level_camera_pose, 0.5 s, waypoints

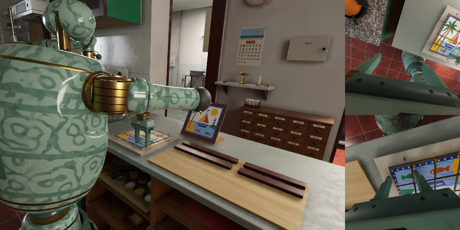R -126 378 874, 0 100 0, -77 0 64, 60. L -454 118 1090, 0 100 0, 85 0 -53, 110. Base. Camera 413, 1 26 97, 100 -6 0
R468594468500600500423500564060 L386530522500600500585500447110 B500500500

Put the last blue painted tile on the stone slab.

R469591468500600500423500564047 L387530522
